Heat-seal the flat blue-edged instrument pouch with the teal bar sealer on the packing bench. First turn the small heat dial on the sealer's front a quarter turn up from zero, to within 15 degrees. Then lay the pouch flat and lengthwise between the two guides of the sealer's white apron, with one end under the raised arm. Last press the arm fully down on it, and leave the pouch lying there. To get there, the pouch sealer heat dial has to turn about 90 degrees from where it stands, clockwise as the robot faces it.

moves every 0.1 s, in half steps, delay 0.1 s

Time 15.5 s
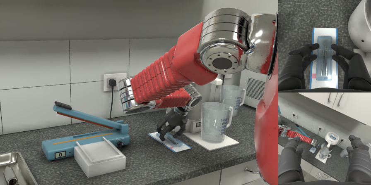C516 R616494479432529567558466574126t518426647i518574647m482574647r482426647e722522420 L534630548474586544586500552029t518524645i518479644m482470646r482530646e499562460

L500446497
L498440499
L500442500
L500452500
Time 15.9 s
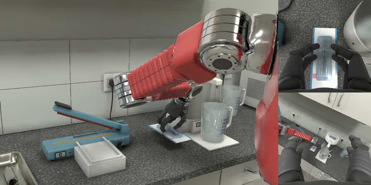C516 R616494479432529567558466574126t518426647i518574647m482574647r482426647e722522420 L534619548474586544586499552028t518523645i518479644m482471646r482529646e496558461

L500468497
L498480499
hold
Lt500504502i500494502m500502500r500497500
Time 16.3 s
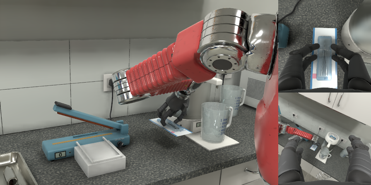C516 R616494479432529567558466574126t518426647i518574647m482574647r482426647e722522420 L534615548474586544586500552028t518523645i518479644m482471646r482529646e496556461

Lm500503500
L498498496
L494498485m500504500r500496500
L489496470m500505500r500495500
